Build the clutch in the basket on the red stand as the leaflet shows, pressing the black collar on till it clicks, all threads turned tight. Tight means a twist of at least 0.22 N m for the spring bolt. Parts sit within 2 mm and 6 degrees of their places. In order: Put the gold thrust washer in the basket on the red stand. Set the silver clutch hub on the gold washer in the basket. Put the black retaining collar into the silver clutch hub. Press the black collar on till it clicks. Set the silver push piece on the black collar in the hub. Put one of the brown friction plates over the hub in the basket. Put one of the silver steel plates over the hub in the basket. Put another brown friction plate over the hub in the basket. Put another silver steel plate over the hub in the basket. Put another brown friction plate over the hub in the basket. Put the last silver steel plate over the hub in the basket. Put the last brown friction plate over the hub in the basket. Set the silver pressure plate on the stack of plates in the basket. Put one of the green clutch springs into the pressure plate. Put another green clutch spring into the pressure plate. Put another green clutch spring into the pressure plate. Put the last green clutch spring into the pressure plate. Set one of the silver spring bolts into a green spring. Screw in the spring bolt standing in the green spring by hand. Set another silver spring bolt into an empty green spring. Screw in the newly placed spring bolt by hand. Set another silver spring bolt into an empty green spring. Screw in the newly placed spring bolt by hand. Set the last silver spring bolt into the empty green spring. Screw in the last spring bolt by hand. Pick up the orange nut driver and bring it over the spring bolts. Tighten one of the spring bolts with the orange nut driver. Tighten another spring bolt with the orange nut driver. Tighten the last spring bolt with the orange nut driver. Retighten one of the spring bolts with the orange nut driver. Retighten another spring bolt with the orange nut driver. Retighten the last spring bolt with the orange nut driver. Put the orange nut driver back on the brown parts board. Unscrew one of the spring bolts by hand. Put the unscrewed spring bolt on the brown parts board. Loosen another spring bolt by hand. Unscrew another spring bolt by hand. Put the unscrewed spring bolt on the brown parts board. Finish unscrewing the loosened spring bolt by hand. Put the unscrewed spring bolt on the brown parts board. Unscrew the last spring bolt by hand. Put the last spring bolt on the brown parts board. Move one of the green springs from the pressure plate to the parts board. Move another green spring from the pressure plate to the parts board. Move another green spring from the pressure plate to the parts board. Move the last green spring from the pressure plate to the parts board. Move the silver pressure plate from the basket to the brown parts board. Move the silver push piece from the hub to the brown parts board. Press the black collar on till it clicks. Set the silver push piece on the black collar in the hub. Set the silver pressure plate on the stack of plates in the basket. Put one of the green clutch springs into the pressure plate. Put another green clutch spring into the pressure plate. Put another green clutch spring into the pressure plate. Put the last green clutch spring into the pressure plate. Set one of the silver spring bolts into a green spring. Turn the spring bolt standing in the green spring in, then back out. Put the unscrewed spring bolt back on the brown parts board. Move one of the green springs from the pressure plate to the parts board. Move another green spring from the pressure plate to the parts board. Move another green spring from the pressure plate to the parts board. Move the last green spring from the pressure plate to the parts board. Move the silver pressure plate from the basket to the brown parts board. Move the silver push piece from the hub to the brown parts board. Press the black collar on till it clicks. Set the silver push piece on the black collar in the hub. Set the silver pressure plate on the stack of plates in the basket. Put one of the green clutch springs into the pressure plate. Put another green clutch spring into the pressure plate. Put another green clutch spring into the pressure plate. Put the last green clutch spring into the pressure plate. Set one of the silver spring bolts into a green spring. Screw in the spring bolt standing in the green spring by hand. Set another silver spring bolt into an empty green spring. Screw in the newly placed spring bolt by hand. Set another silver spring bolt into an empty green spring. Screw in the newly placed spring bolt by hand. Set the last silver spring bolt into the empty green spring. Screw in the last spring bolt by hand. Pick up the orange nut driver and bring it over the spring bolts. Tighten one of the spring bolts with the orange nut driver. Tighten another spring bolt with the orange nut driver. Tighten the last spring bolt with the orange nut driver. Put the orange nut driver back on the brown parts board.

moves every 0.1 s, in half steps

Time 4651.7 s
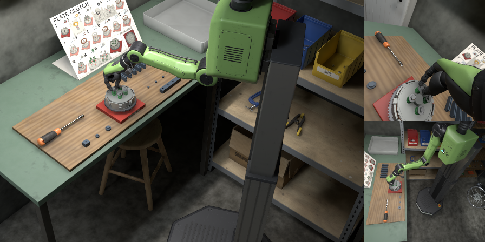C543 R444829656500600500406500533000t506540625i524554626m507545577r490541568e539789634

R500502500t505501499i497499499
Rt506500499i496499499
Rt508500499i496499499
Rt508501499i496499499
Rt508502499i496499499
